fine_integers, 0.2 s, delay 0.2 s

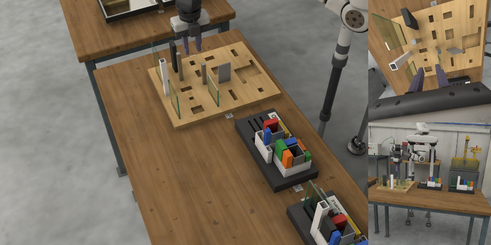R 730 -201 180, 1 0 -100, -99 12 -1, 29. Base. Camera 1192 811 1071, -25 -62 -74, -89 45 -8
73001,-20083,18032,-20733,23502,-6,2894,0,0,0

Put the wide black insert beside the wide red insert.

73962,-30227,17294,-20733,23528,-79,2894,0,-4,0
